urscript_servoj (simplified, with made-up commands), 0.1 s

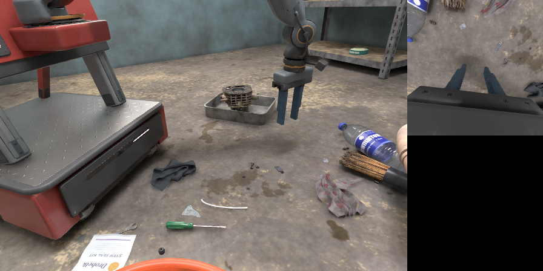R joints -31 61 89 4 31 64, 725 335 137, -3 2 -100, -59 -80 0, 53. Torso joints 102. Camera 781 -487 509, -36 80 -47, 92 38 -7
servoj([-0.5447, 1.0617, 1.5499, 0.0657, 0.5465, 1.1242])
rq_move(149)
set_torso([0.102])

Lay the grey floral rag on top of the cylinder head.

servoj([-0.4642, 1.0812, 1.5292, 0.0410, 0.5423, 1.1789])
rq_move(142)
